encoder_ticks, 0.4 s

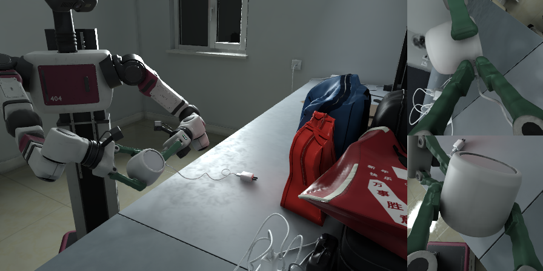R joints 67 -12 25 -117 78 -49, 485 208 904, -21 83 -52, 85 -11 -52, 86. L joints -9 48 104 -67 36 -111, 442 258 896, 74 -64 -22, -60 -48 -64, 5. Torso joints 663. Camera 1240 196 1291, -90 22 -36, 24 97 1
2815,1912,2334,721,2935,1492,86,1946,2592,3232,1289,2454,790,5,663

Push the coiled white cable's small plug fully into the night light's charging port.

2814,1902,2330,725,2930,1490,77,1936,2596,3227,1327,2457,751,0,663
